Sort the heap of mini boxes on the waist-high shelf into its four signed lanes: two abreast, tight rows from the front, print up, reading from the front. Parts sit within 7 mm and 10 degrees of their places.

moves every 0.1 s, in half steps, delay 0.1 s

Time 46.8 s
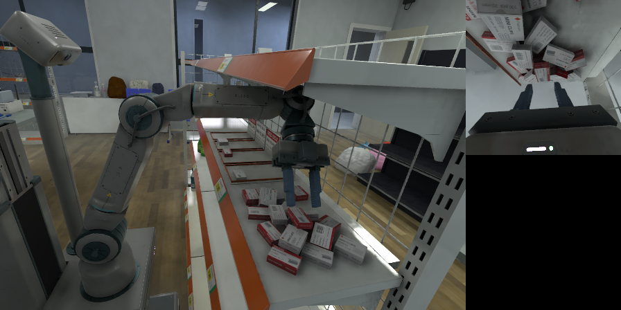C522 R539564342502576435599508512044e450531381

hold
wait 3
R499504499
R500508497500498500500
R500518497501496499500
R499524499
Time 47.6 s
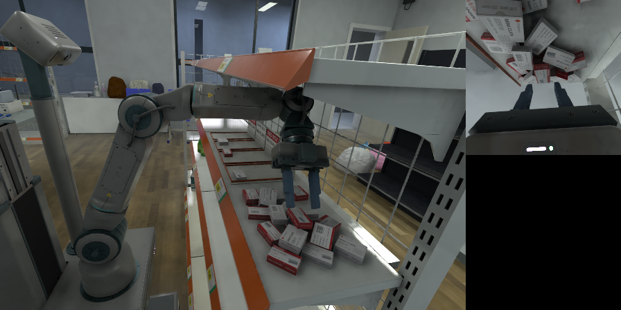C522 R539565342503576435599508513044e450530381

R497528500
R499526499
R499518499
R499510499
R500504500
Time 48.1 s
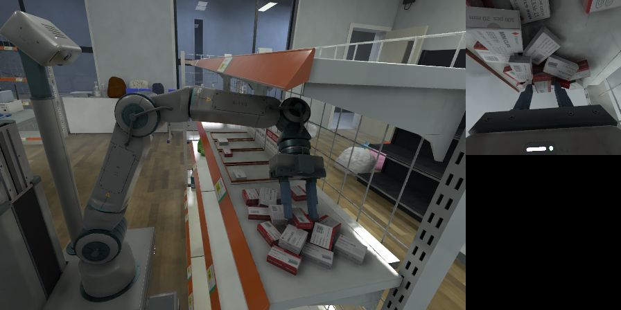C522 R539571342504576435599507514044e449530380

R500502500
hold
hold
R500500500501500501478
hold
hold
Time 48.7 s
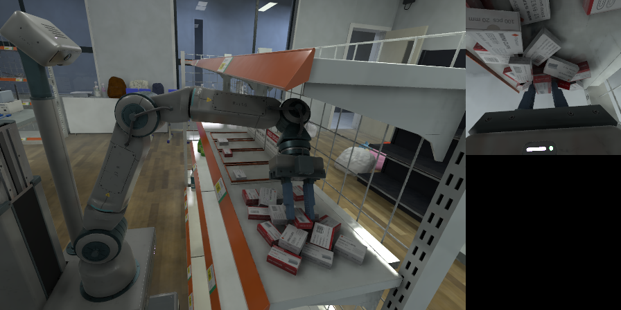C522 R539572342503576436599507514030e449530380

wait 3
R500492500
R500484503
R495474515
R489472535
R477476563500498497500
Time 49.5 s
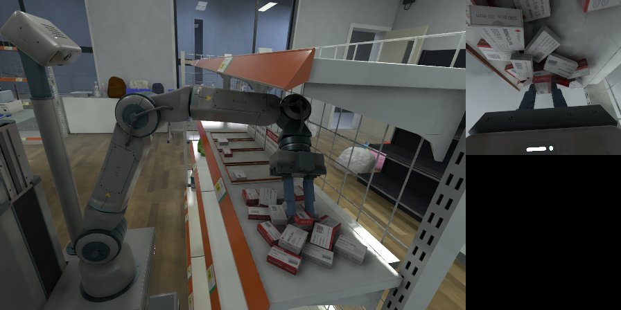C522 R538569343503576436599508514030e449530380

R466488588
R454494611503498497500
R449496623504498499500
R446500629504498499500
R446506629503498497500
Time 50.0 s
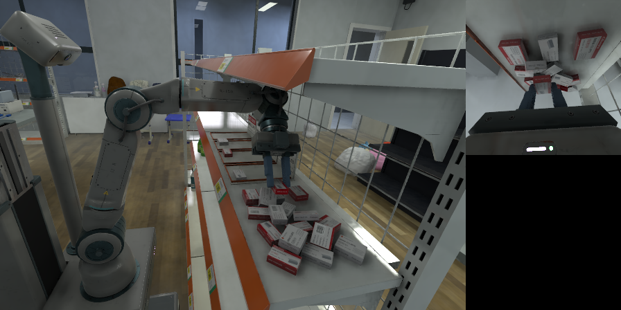C522 R529565366507577437599505516030e440527384

R446512629503498497500
R446516629503496497500
R449518629
R448518628503498500500
R449518626504498499500
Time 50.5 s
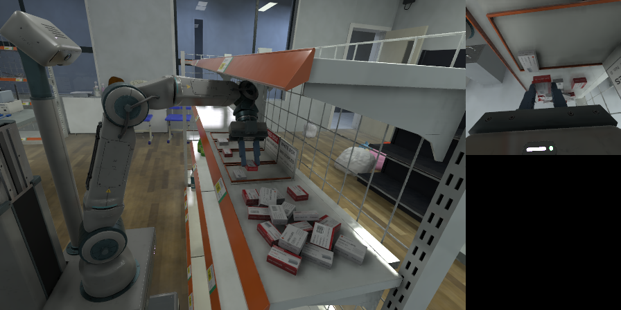C522 R516568399511578438598502519030e435526389

R449518621503498497500
R457516605501498499500
R467512584501498499500
R479508553
R488504528
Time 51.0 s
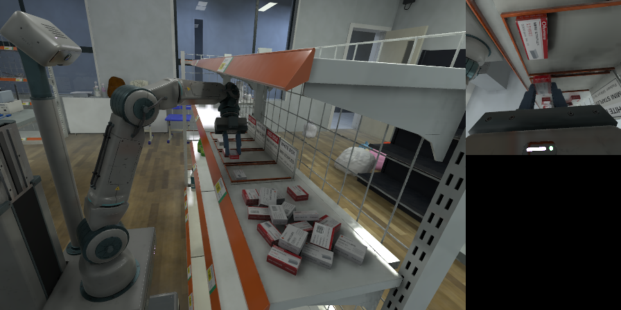C522 R504572428513579440598500521030e437529398

R496502510
hold
hold
hold
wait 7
R501504499503500500500
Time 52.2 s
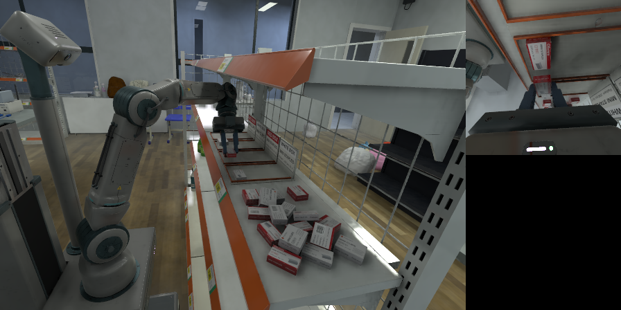C522 R503573432513579441598499521030e438530400

R503510500
R503514500503500500500
R501518501
R500514503
R498510504
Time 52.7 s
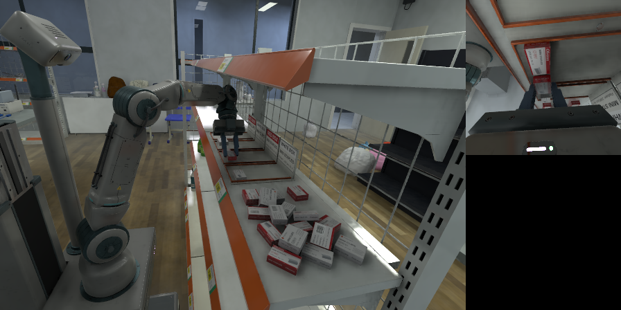C522 R503576432513580442598499521030e438529399

R498506504
R499506501
R500508500
R500510500
R501508499
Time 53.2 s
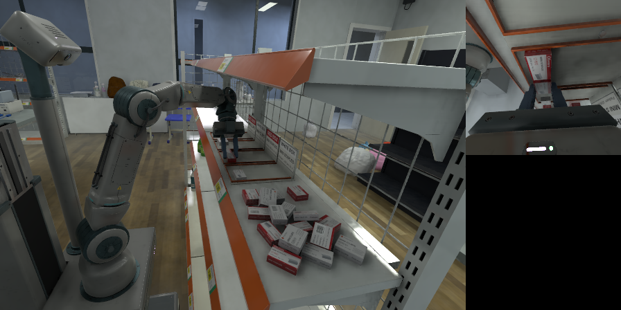C522 R503578432513580442598499521030e438530400

R501504499
R501502499
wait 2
R500502500500500500510
R500502500500500500505
hold
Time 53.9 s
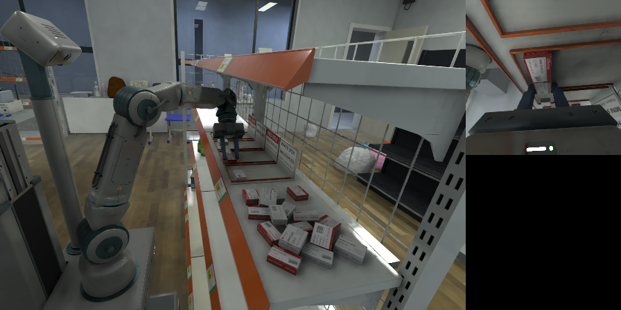C522 R504579432514580442598499521039e438530400

R499500499
hold
hold
R500492500
R500484497
R503472486
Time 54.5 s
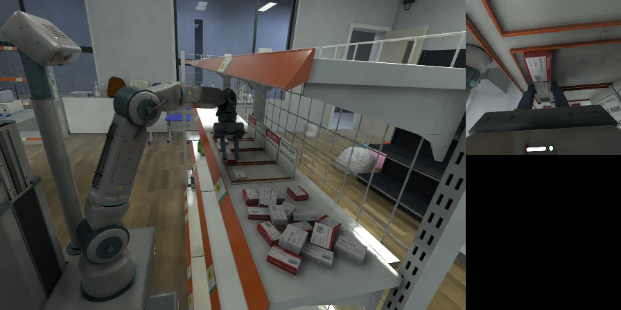C522 R503578432513580442598499521035e438530400

R509464472500502500500
R518468444497504500500
R527480416494506500500
R533484390494506500500
R538484378494508500500
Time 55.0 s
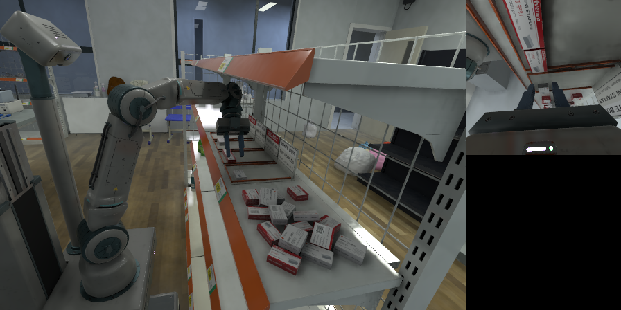C522 R507571419511579440598499518035e437528395

R540482374494508497500
R540484374493508498500
R540482371493508498500
R541484372493508498500
R541484372493508498500
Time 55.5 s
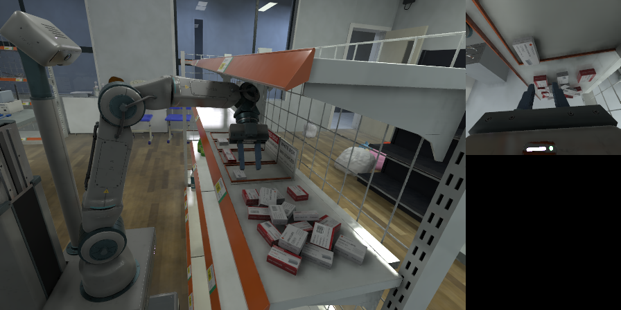C522 R517567386507576435599499511035e434526386

R540486374493508498500
R539490379493506498500
R535494389494506497500
R529508412494504497500
R521520433494504497500
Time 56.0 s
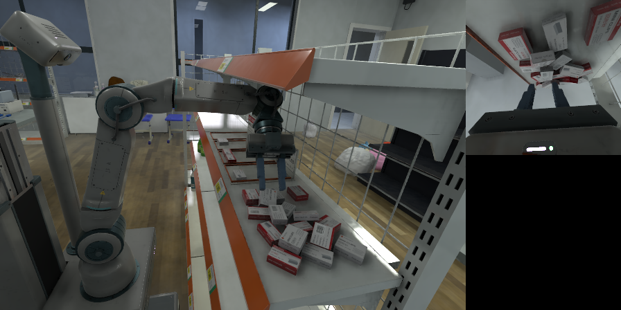C522 R527564355504572431600499504035e437526382

R514522459
R508514476
R503506492
hold
hold
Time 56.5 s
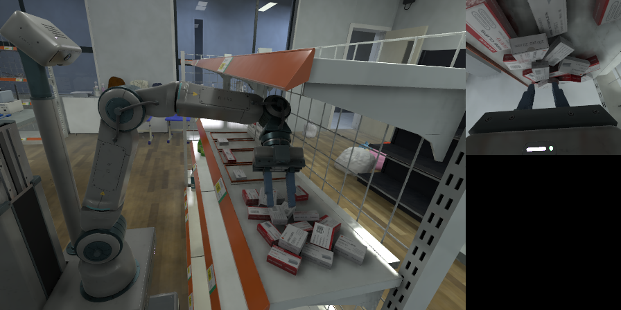C522 R529568347504571429600498503035e440527381

hold
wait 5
R503498500502504496500
R504498502503508489500
R510494504508520470500
R515490507512530452500
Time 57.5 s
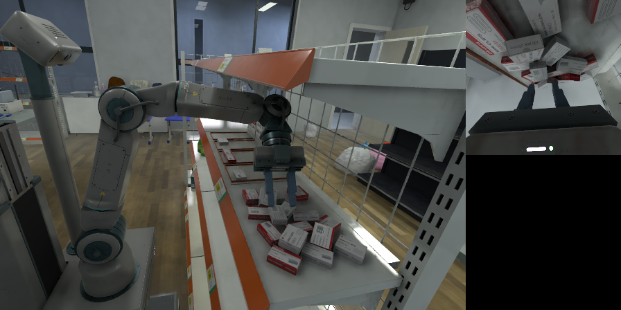C522 R530568348505571430600492499035e440527381

R522486509518544435500
R527486510526552426500
R531488512530558421500
R529492513534560423500
R529498513538560424500
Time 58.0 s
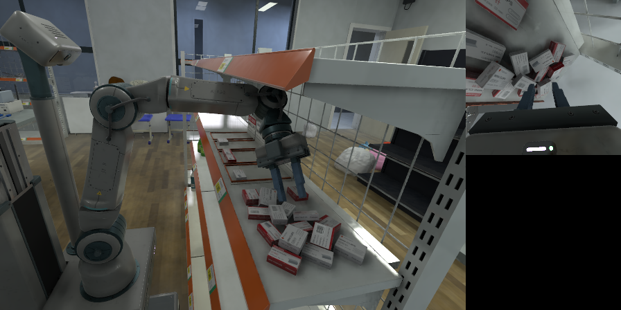C522 R536565350522576439568443454035e436526380

R528502512543560426500
R528510512545560429500
R527516510545558434500
R522522509541548444500
R517524509533538457500
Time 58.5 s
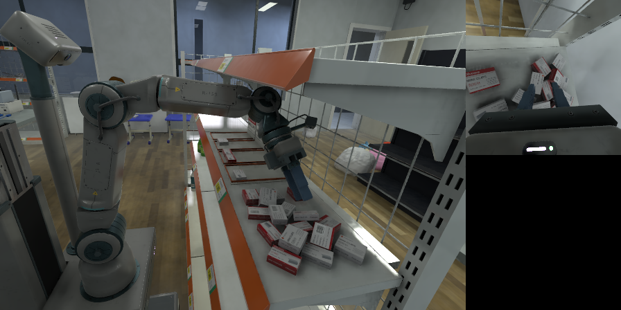C522 R544568353544576452490452413035e430524378

R511518506523524472500
R507512504514512486500
R501504501506504494500
R500502500501502499500
hold
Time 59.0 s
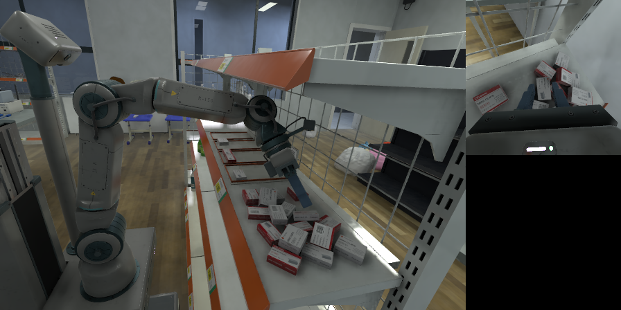C522 R546570354549575456474465410035e429524377

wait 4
R500506497
R500512494
R503522489
R505526487
R504524490
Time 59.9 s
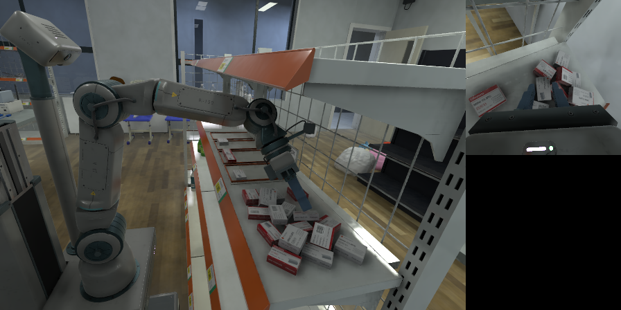C522 R546573353549575456474465410035e429524377

R502518493
hold
hold
R500500500500498500500
hold
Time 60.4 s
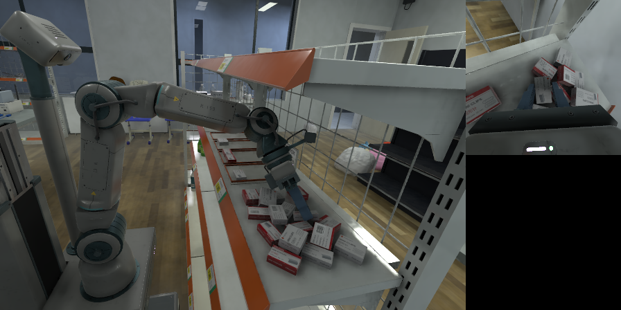C522 R546577351549575456473465410035e430524377

hold
R500500500500500500487
hold
hold
hold
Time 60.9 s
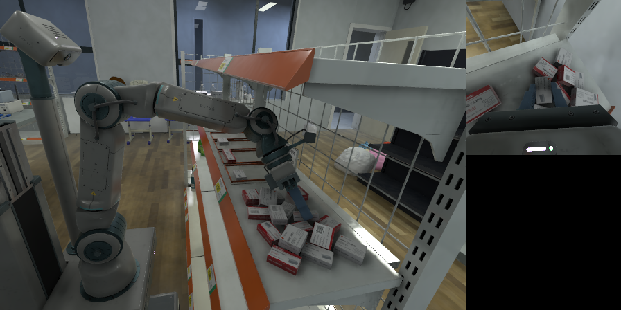C522 R546577351549575456474464410030e430524377

hold
R500498500500500500490
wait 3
R500494503
R497486508500498500500
R490470524500488503500
R481458541501476507500
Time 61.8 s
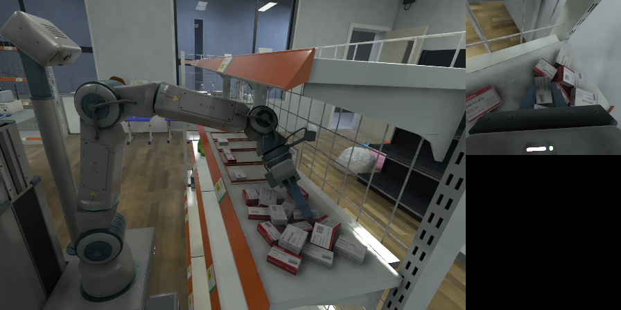C522 R546575352549575456475464410030e430524377

R467452567500452511500
R456456587498430513500
R445474602495414513500
R441496609495408513500
R437514616493404515500
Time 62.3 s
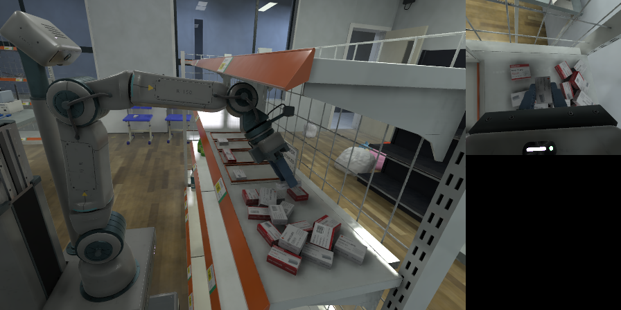C522 R537565370557580480521462410030e416523373

R431518616491400520500e471502472
R427520617492398521500
R425520616497396523500
R427518606501400527500
R433518595503408535500
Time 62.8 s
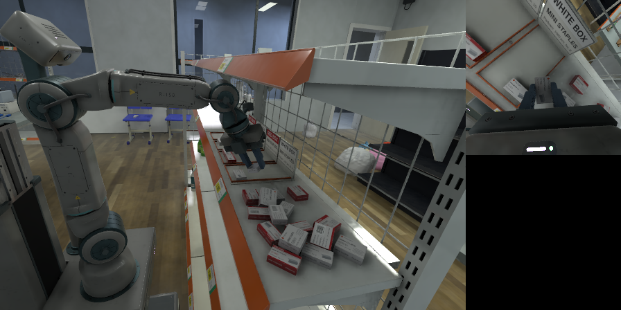C522 R518570402539589525590469471030e411523368

R445516572506428541500
R456514550506448541500
R473510526505468531500
R487506512501482518500
R494502506500492508500
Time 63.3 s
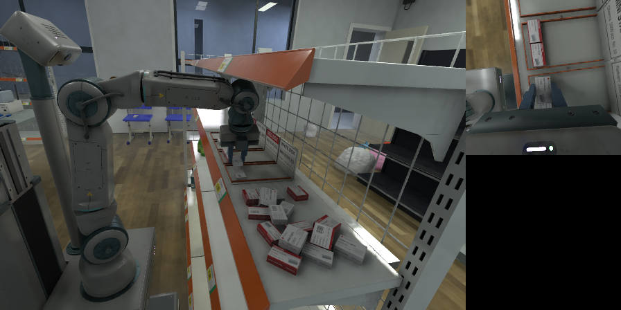C522 R507573416497593538598496518030e423523377

hold
hold
hold
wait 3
R501506499
R501514499499500499500
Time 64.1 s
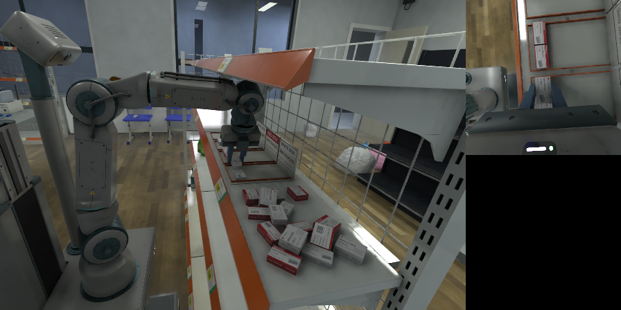C522 R506574417492592537598500521030e425524378

R501518499
R500516500
R500512497
R500508494
R502506496
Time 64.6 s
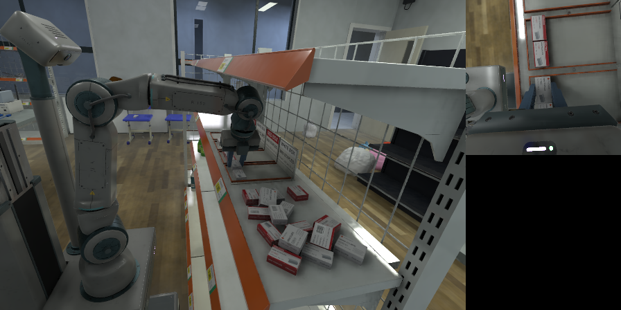C522 R507577416493593537598499521030e425524378

R501506499
R500508500
R500508500
R499508501
hold
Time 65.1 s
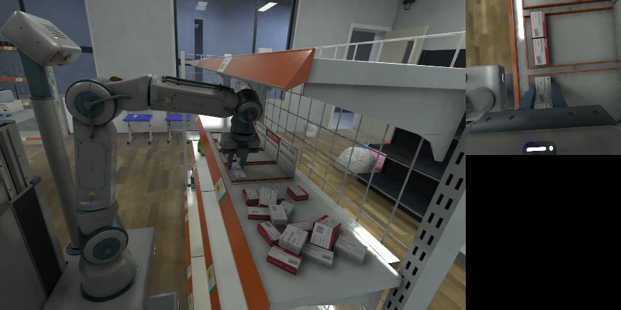C522 R507579416493593537598499521030e425524378

R499502501
hold
hold
R500502500499500499510
R500502500499500499506
hold
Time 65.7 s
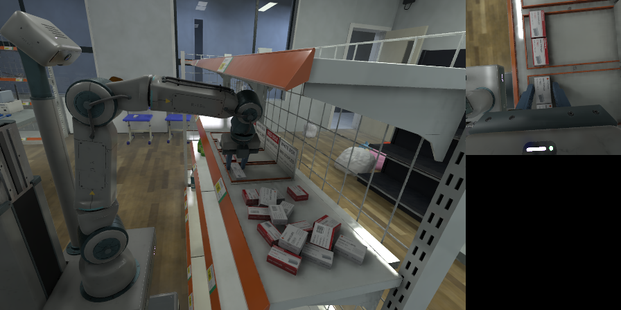C522 R507579416493593537598499521038e424524378

hold
R500500500
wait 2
R500494500
R501486499500502500500
R509474492500510497500
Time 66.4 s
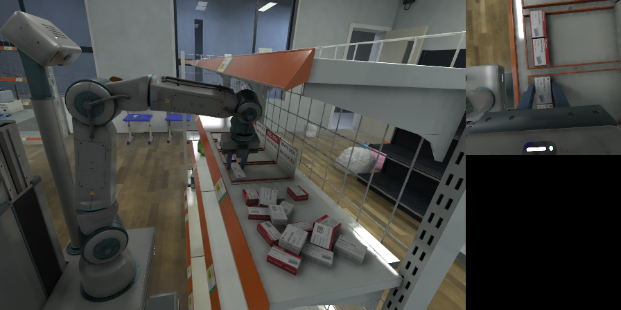C522 R507578416493593536598499521036e424524378

R520466483499520493500
R540470470499540487500
R560482456499558482500
R578490439503576480500
R589490431506586483500
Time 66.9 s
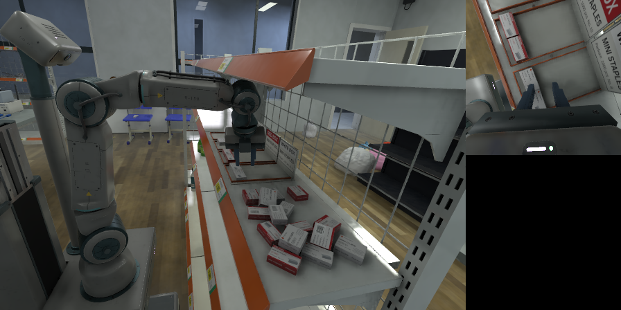C522 R516573409514593535599489488036e422523375

R595490423512594489500
R597490419514596495500
R594492419518592499500
R588494421520586503500
R572494434518572502500
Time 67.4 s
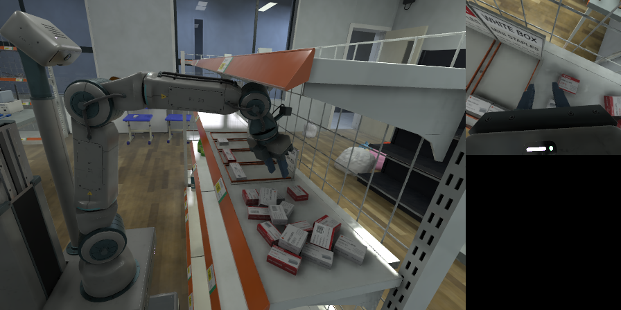C522 R540570389543588521559491420036e425524376

R555496450514556500500
R535496470510536499500
R520498483506520500500
R507498493
hold
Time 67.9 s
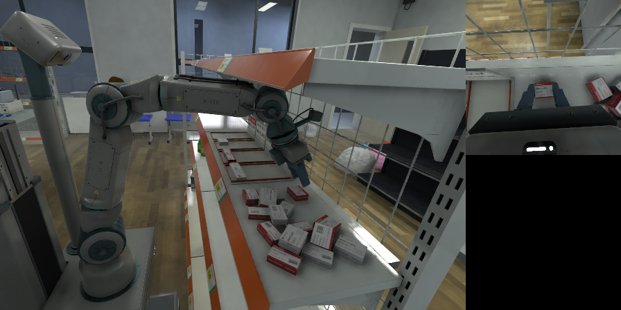C522 R550569379548587513525500403036e434525380

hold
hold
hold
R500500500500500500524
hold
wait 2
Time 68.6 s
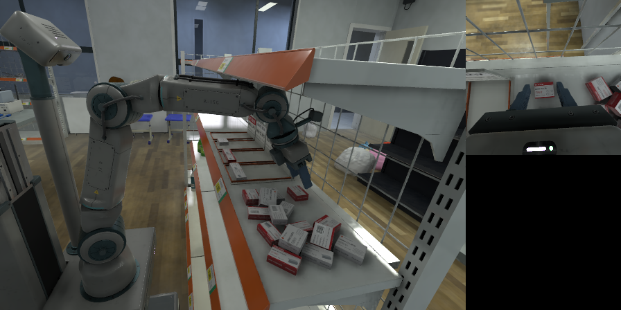C522 R550569379548587513525500403060e434525380

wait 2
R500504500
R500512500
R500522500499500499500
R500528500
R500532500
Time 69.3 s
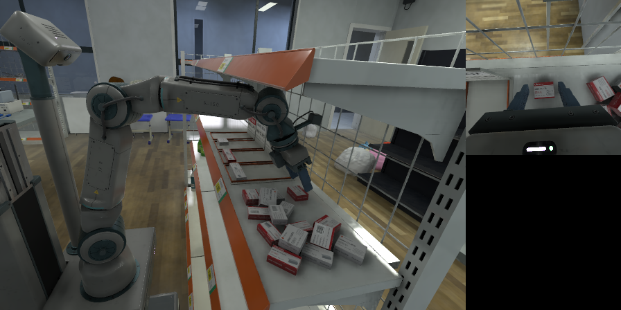C522 R550572379549587512525500403060e434525380

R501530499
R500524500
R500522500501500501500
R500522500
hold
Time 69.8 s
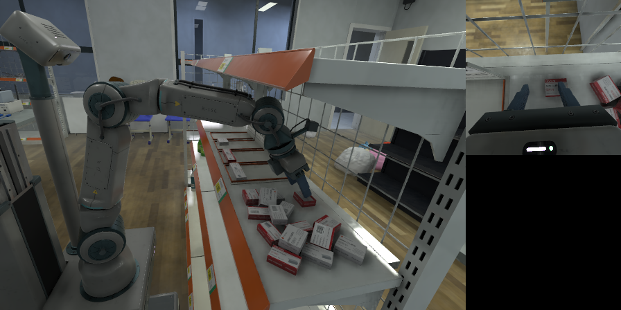C522 R550575379551585512526498403060e433525379

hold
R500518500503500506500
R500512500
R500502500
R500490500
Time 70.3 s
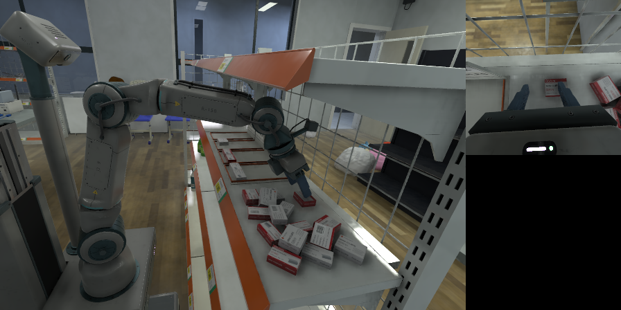C522 R550575379550586512526498403060e433525380

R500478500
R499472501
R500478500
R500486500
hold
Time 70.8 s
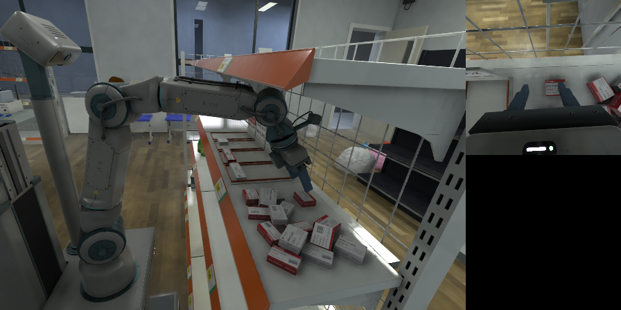C522 R550571379549586512526499403060e434525380

hold
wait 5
R503500494
R505500487500502500500
R510500476500504500500
R513500471500506500500
